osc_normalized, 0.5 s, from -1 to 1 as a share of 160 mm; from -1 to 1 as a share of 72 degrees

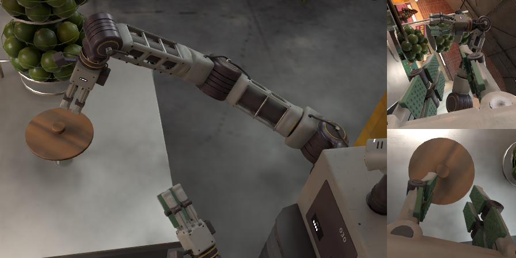R 719 -378 253, 31 -11 -94, -34 -94 0, 54. L 509 -114 164, 42 -79 45, -14 43 89, 36. Camera 683 498 1190, -20 -61 -77, -98 18 11

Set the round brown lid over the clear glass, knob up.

done
